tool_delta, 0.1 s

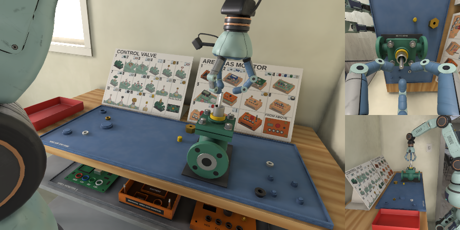R 150 146 497, 0 100 1, 77 0 63, 39, tips 0 -28 133, 24 14 133, -23 14 133. Base. Camera 1238, 3 41 91, 100 -6 0

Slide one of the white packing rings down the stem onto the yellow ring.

R478523500500500500492t500504500i497499500m503498500
